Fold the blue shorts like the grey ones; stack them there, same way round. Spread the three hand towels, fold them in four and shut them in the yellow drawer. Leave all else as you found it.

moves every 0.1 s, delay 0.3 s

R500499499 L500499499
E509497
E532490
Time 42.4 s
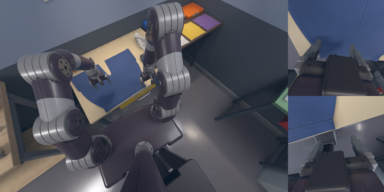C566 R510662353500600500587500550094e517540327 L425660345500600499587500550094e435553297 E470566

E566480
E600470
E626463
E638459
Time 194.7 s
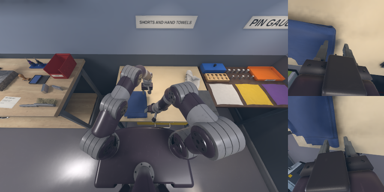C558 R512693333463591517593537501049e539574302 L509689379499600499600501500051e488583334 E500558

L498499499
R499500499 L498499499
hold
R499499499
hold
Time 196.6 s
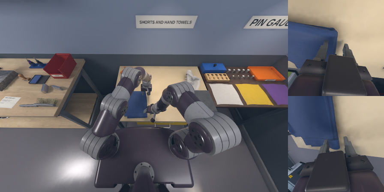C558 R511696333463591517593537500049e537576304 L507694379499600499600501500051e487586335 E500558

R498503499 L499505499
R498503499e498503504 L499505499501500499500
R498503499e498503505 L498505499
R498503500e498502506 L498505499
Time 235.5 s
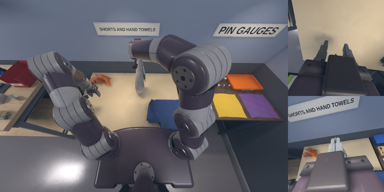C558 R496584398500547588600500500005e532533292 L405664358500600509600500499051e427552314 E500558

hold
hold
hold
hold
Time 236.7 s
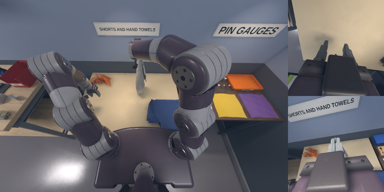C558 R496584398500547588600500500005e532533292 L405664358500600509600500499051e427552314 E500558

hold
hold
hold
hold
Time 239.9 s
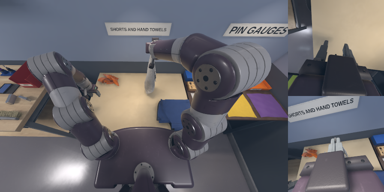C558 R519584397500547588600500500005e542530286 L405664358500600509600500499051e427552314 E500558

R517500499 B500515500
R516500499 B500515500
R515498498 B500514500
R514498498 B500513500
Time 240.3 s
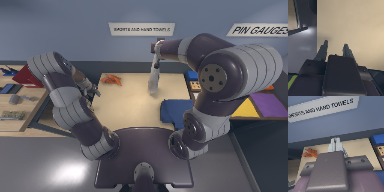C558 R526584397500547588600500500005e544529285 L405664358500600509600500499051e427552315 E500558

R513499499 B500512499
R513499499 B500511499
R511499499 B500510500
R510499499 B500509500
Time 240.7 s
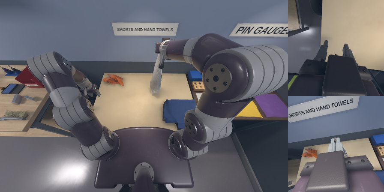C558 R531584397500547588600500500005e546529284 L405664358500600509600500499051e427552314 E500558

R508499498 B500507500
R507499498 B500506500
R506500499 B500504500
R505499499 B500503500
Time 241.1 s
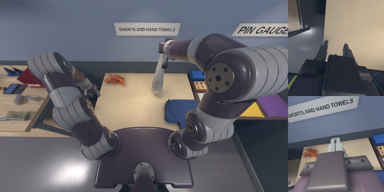C558 R536584397500547588600501500005e547528283 L405664358500600509600500499051e427552314 E500558

hold
hold
hold
hold
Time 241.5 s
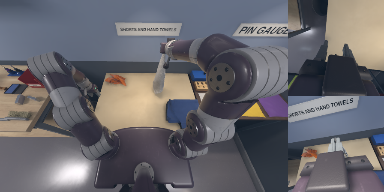C558 R538584397500547588600500500005e547528283 L405664358500600509600500499051e427552314 E500558

hold
R501499499
hold
hold
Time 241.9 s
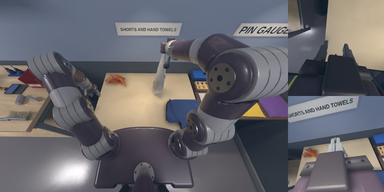C558 R538584397500547588600501500005e547528283 L405664358500600509600500499051e427552314 E500558

hold
hold
hold
hold
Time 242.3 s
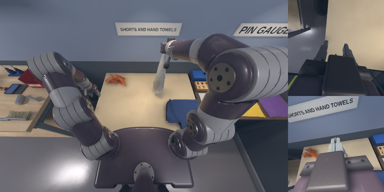C558 R538584397500547588600500500005e547528283 L405664358500600509600500499051e427552314 E500558

hold
hold
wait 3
R492500499499497502500
R483502500498494504500
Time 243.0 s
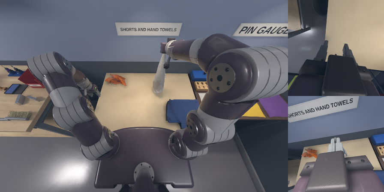C558 R538584397500547588600500500005e547528283 L405664358500600509600500499051e427552314 E500558

R481504500498494505500
R484504498497495504500
R486504497497495504500
R487503498497495504500
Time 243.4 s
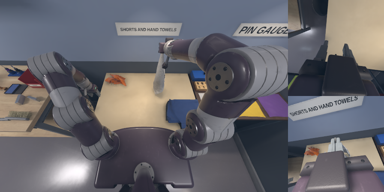C558 R533585398494549587600504505005e547529284 L405664358500600509600500499051e427552314 E500558

R487504498497495504500
R485510495493495503500
R481518490488495503500e497502508 Le500500500
R482523487485496502500
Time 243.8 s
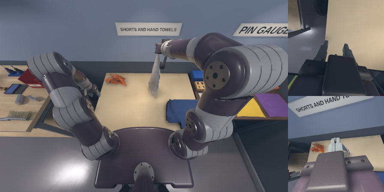C558 R527587397485552584599510511005e546529286 L405664358500600509600500499051e427552314 E500558

R490530483481499500500
R501524485482503497500
R507524487484506495500
R511522489487507494500
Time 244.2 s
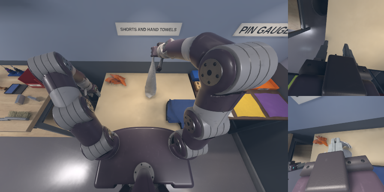C558 R519595394478564573598516515004e545530288 L405664358500600509600500499051e427552314 E500558

R513519491489508494500
R507521490491506495500
R495526488492502497500
R484531486492500499500
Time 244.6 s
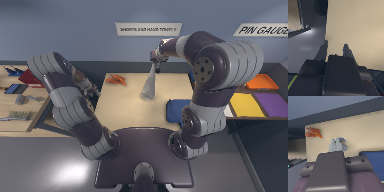C558 R522606389488580559599512505003e544531292 L405664358500600509600500499051e427552314 E500558

R476535485492500500500
R471538483492500501500
R468541482492499501500
R468541482492499501500
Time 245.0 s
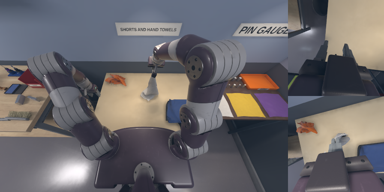C558 R518617384493587549600508500003e541533297 L405664358500600509600500499051e427552314 E500558

R468540482492499500500
R469537482493499500500
R470535483493499501500
R471532484494499501500
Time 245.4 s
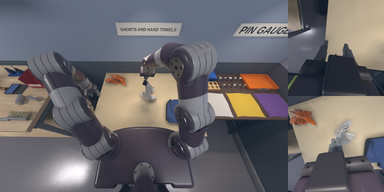C558 R505635378492592539600508500003e533538304 L405664358500600509600500499051e427552314 E500558

R471532484494500501500
R470532485495500501500
R470532485495499501500
R470531485495499501500
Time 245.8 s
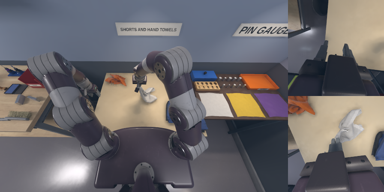C558 R492650371492595530600508500003e524546310 L405664358500600509600500499051e427552314 E500558

R470531485495500501500
R471531485494500501500
R471532486494499501500
R471532487495499501500
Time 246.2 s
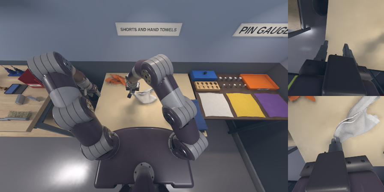C558 R479663365492597522600508500003e514555314 L405664358500600509600500499051e427552314 E500558

R472532488495500501500
R475529489495500501500
R480523491496500501500
R488514494498500501500
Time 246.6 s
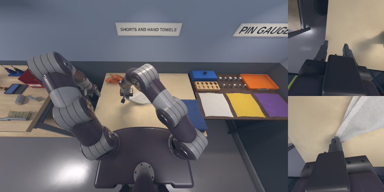C558 R467677360492599514600508500003e504567317 L406664358500600509600500499051e428552314 E500558

hold
R500500499
hold
hold
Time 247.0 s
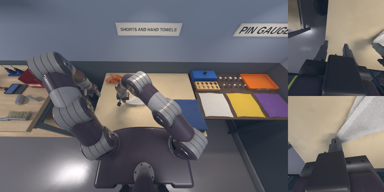C558 R460686357492599509600508500003e498577318 L406664358500600509600500499051e428552314 E500558

hold
hold
R500498499
hold
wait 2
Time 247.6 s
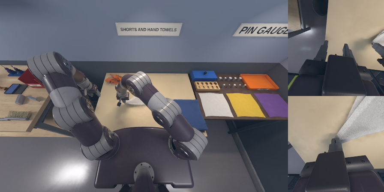C558 R460686357491599509600509500003e498578318 L406664358500600509600500499051e428552314 E500558

B500505500
B500517501
B500532501
B499543502
B499547502
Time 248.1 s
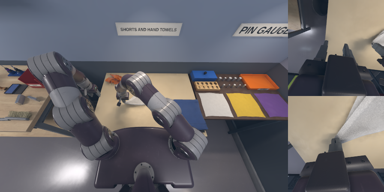C558 R459686357491599509600509500003e497578318 L405664358500600509600500499051e427552314 E500558

B499544502
B500533502
B500518501
hold
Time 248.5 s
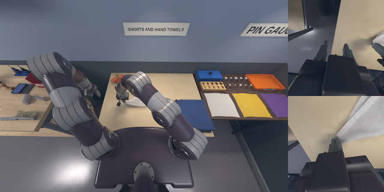C558 R459686357492599509600508500003e498578317 L405664358500600509600500499051e428552314 E500558

hold
R502499499
hold
R497500499
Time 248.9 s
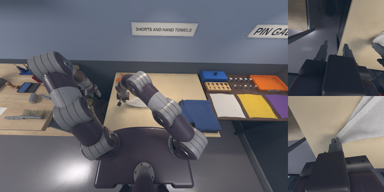C558 R461686357492599509600508500003e500577318 L407664358500600509600500499051e430552314 E500558

hold
hold
hold
hold
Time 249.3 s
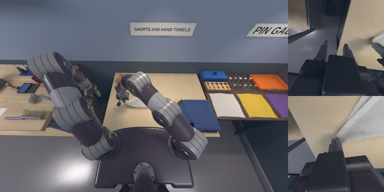C558 R459686357492599509600508500003e498578318 L406664358500600509600500499051e428552314 E500558

hold
R493510497 L485499494
R486521495 L471499489
R482526495 L465499487
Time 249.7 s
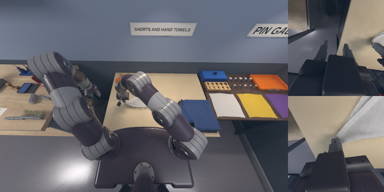C558 R459686357491599509600509500003e497578318 L406664358500600509600500499051e427552314 E500558

R483524495 L467499488
R490515496 L480498493
L494498496
L501498499
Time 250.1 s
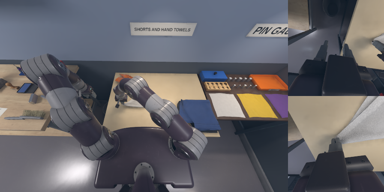C558 R455693356492599509600508500003e494586318 L396664355501600509600499499051e422553312 E500558

hold
hold
hold
R501499499500500500537
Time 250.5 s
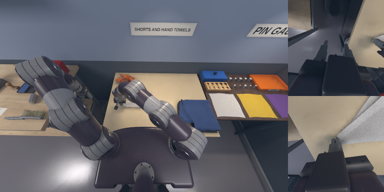C558 R452698355491599509600509500003e492590317 L391664353500600509600500499051e420554311 E500558

R501499499
hold
hold
hold
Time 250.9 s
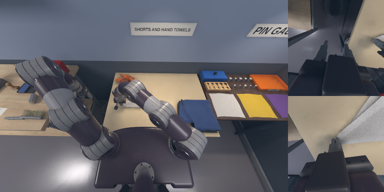C558 R452698355491599509600509500003e492590317 L391664353500600509600500499051e420554311 E500558

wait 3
R501488500500501500503
R501476500500501500506
R502467500
R503465500499500500500 L502498499
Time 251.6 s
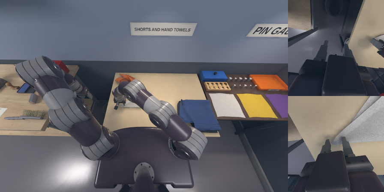C558 R452698355491599509600509500040e492590317 L391664353500600509600500499051e420554311 E500558

R508467501 L504498499
R515472500499500499500 L505499499
R525475499499500498500 L507499498
R533477498499500497503 L508499497
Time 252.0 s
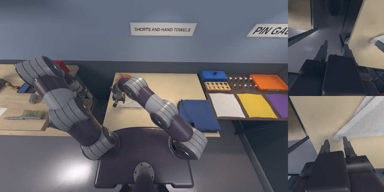C558 R452686356491599509600509499046e495581316 L391664353500600509600500499051e420554311 E500558

R541479496499500497500 L510499497
R547481496499500497500 L511498497
R551483496 L512498497
R553485495499500497500 L514499496
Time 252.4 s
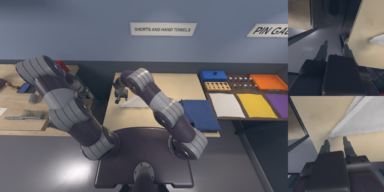C558 R461675356493599508600507499047e501569315 L393664353500600509600500499051e421553311 E500558

R554486495499500497500 L514499496
R553488496499500497500 L514499496
R551490497499500497500 L513499497
R549492497 L514499497
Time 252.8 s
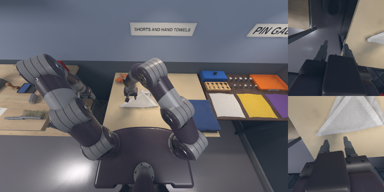C558 R481668354496600507600504499049e511557314 L398664352500600509600500499051e423552311 E500558

R547494497499500498500 L514498497
R545495497 L514498496
R544495498 L515499495
R543495499 L515499495
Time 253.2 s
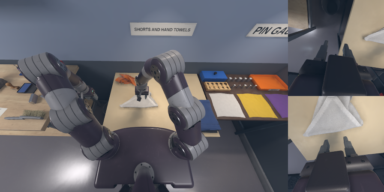C558 R502664353499600506600501499049e523550313 L403664351500600509600500499051e426550311 E500558

R544495499 L516498495
R544496499 L516497495
R545496499 L517497495
R545496500 L518498494
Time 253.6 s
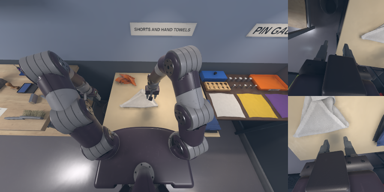C558 R520662352499600505600501499049e533546313 L408664349500600509600500499051e429549310 E500558

R545497500 L518497495
R546497500 L518497494
R546497500 L519497494
R546498500 L520497494
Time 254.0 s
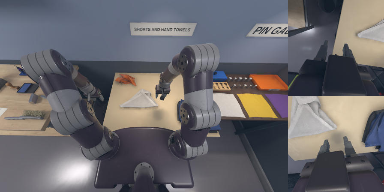C558 R537660352499600505600501499049e543544312 L415663347500600509600500499051e432546309 E500558

R546498500 L520497494
R544499500 L520497494
R538499500 L517497494
R529499500 L513498495
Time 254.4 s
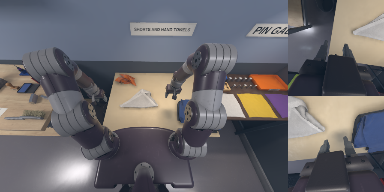C558 R556659352499600505600501499049e553543311 L423662345500600509600500499051e437544308 E500558

R516499500 L507499497
R506499500
L499499499
hold
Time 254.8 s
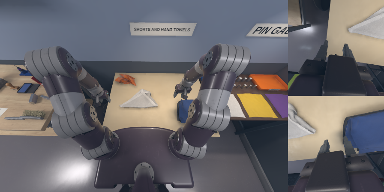C558 R571659352499600505600501499049e561544311 L429661343500600509600501499051e440543306 E500558

R500500499
hold
hold
R500500499
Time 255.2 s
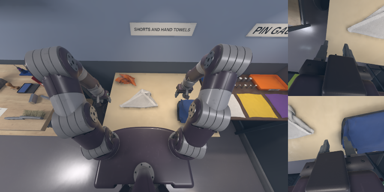C558 R573658352500600505600500499049e562544311 L430661343500600509600500499051e441542306 E500558

hold
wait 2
R490500504 L502500500500502500500
R479500511501500500500 L504500501499504500497
R469501519502500500500 L505502503498507500500
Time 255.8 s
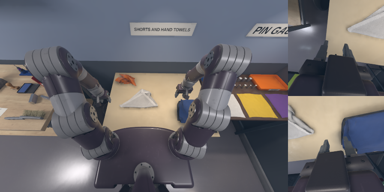C558 R573659352500600505600500499049e562544311 L430661343500600509600500499051e441542306 E500558

R462503523502500500497 L506503504498509500500
R459505524502500501500 L508505504498510500500
R459506524503500501500 L509507504499509501497
R461507523503500501500 L510508504499509501500
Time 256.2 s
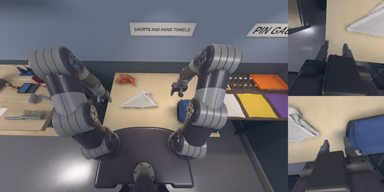C558 R563659358500600506600500499049e558545314 L432662344500600507600500492048e441543308 E500558

R461509522503499501497 L510509504498510500500
R461511521503500501500 L510510505498510500500
R462511521503500500500 L510512506498509500497
R463512521 L511513506499509500500
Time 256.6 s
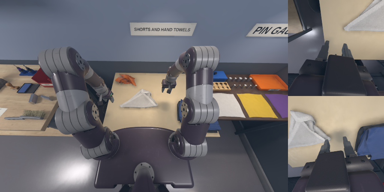C558 R547663369500600509600500499043e549550320 L436665346500600504598501478045e443545311 E500558

R463513520503499501500 L512513506499510500500
R464514519 L512513505499511500500
R465514518503500501497 L512514506499512500500
R466518518504500501500 L513517506499514500500
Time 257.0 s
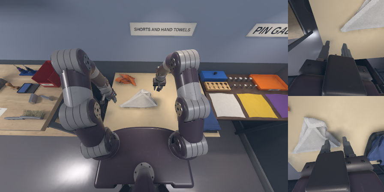C558 R531668378501599511600499499043e540557325 L440671349500600501594500465042e445550317 E500558

R466522517504500500500 L514520507500516500500
R467525517504500500500 L515523508501517500500
R469526516504500501500 L515524508501516500500
R475524512504500501500 L513521507500514500500
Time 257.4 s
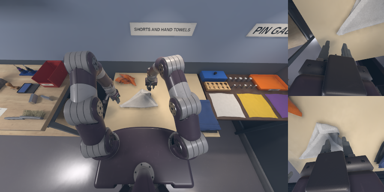C558 R516675386500599516600500499040e531566330 L445678352500600499585499448042e448555322 E500558

R481519509 L510516505501511500500
R490510504 L506508502501506500500
hold
hold
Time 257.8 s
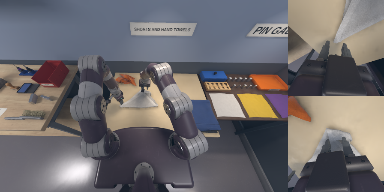C558 R504686392500598520600500499040e523579334 L451687355500600499571499430042e452564329 E500558

hold
hold
hold
hold
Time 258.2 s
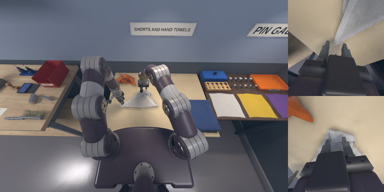C558 R503688393500598521600500499040e521582335 L451689355500600500569500428042e452566330 E500558

R501498500
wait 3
L501499499500504500500
L500499499500508500500
L500499499500512500500
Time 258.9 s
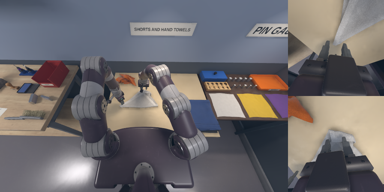C558 R503687393500598521600500499040e521582335 L451689355500600500569500428042e452566330 E500558

R500500500 L499500498500514501497
L499500498500516501500
R500500500 L500500499500517500500
R500501500 L500500499500517500500
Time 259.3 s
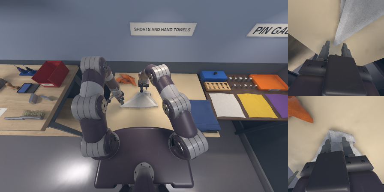C558 R503687393500598521600500499040e521582335 L451689355501600500561499421042e452566330 E500558

L500500498501516500500
R500501499 L500501498501516500500
R500501499501500500500 L500501499500516500500
R500502500 L500501499500516501500
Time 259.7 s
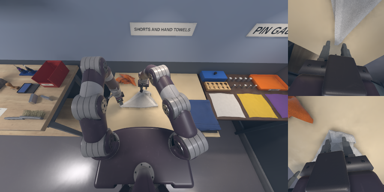C558 R503688393500598521600500499040e521583335 L451689355500600500541499409039e452566330 E500558

R501503500 L500501499500516501500
R501503500 L500502499500517500500
R500502499 L500502499500517500500
R500502499 L500502499501516500500
